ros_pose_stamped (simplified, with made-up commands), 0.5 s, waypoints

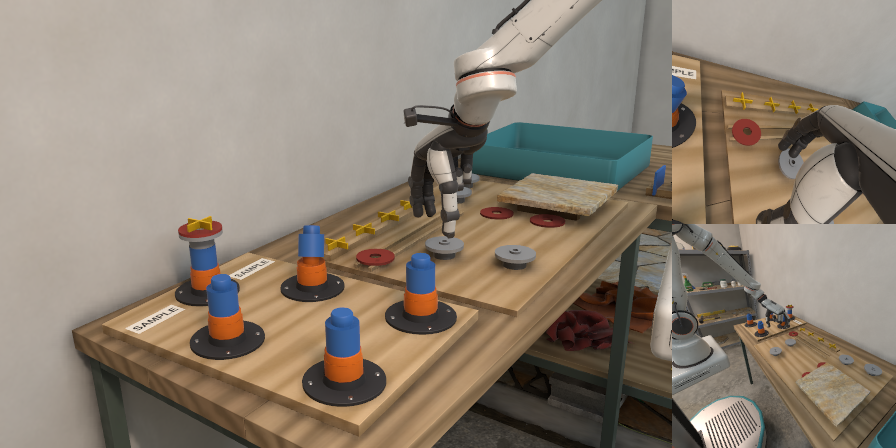R 563 -22 955, 0 2 -100, 68 -74 -2, 95, tips 21 8 177, 34 124 178, 9 124 178, -14 58 90, -31 56 83. Base. Camera 151 1050 1355, 47 -81 -34, -87 -49 -4
pose: {position: {x: 0.5631, y: -0.0216, z: 0.9545}, orientation: {x: -0.932, y: -0.362, z: -0.003, w: 0.010}}
gripper: {position: 0.0950}
thumb: {thumb_x: 0.0213, thumb_y: 0.0080, thumb_z: 0.1768}
index: {index_x: 0.0338, index_y: 0.1245, index_z: 0.1783}
middle: {middle_x: 0.0092, middle_y: 0.1242, middle_z: 0.1778}
ring: {ring_x: -0.0140, ring_y: 0.0576, ring_z: 0.0902}
little: {little_x: -0.0306, little_y: 0.0557, little_z: 0.0834}
base: {forward: 0.0000, left: 0.0000, turn_left: 0.000}

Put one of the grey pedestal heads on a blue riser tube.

pose: {position: {x: 0.5850, y: -0.1210, z: 0.9132}, orientation: {x: -0.965, y: -0.264, z: -0.002, w: -0.001}}
gripper: {position: 0.0949}
thumb: {thumb_x: 0.0209, thumb_y: 0.0082, thumb_z: 0.1761}
index: {index_x: 0.0338, index_y: 0.1250, index_z: 0.1775}
middle: {middle_x: 0.0091, middle_y: 0.1245, middle_z: 0.1778}
ring: {ring_x: -0.0139, ring_y: 0.0574, ring_z: 0.0941}
little: {little_x: -0.0296, little_y: 0.0557, little_z: 0.0844}
